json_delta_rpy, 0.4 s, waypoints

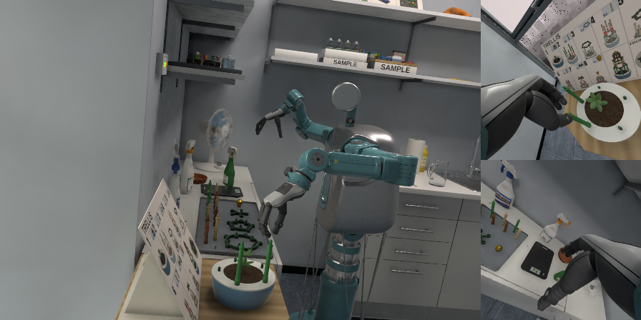R 411 -290 347, 0 0 -100, 100 0 0, 96, tips 15 -12 123, 21 106 124, 4 106 125. L 369 701 217, 2 3 -100, -71 -70 -4, 21, tips 15 -29 124, 21 -66 125, 4 -64 125. Base. Camera 408 1713 607, 6 -98 -20, -99 -9 12

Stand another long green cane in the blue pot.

{"right": {"position": {"x": 0.0, "y": -0.1, "z": -0.2}}, "left": {"position": {"x": 58.9, "y": -129.7, "z": -2.0}, "rotation": {"roll": -0.1, "pitch": 0.2, "yaw": -9.4}, "thumb": {"thumb_x": 0.1, "thumb_y": 0.9, "thumb_z": -0.1}, "index": {"index_x": 0.0, "index_y": 1.0, "index_z": 0.0}, "middle": {"middle_x": 0.0, "middle_y": -0.2, "middle_z": 0.2}}}
